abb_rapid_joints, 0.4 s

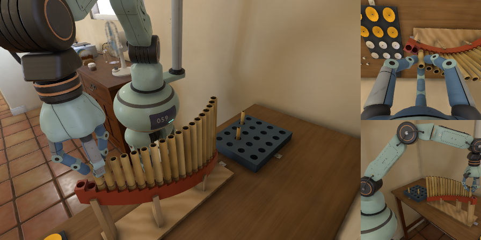R joints 42 36 70 6 70 -108, 445 -392 253, 0 1 -100, 43 90 1, 14, tips 0 -15 146, 14 8 146, -12 8 146. Torso joints 287. Base. Camera 780 -421 520, -69 50 -52, 62 79 -7
MoveAbsJ [41.8,35.5,69.7,5.7,69.9,-108.4], vmax, fine, tool0;
g_MoveTo 14.1;
Set_thumb [0.0,-14.8,145.9];
Set_index [13.7,7.9,146.0];
Set_middle [-12.5,7.7,145.7];
Set_torso [286.6];
Set_base [0.0,0.0,0.0];

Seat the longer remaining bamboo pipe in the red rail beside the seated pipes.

MoveAbsJ [41.4,31.0,71.8,5.6,72.3,-107.7], vmax, fine, tool0;
g_MoveTo 32.5;
Set_thumb [0.0,-24.5,146.1];
Set_index [20.8,12.1,147.0];
Set_middle [-20.5,12.1,145.9];
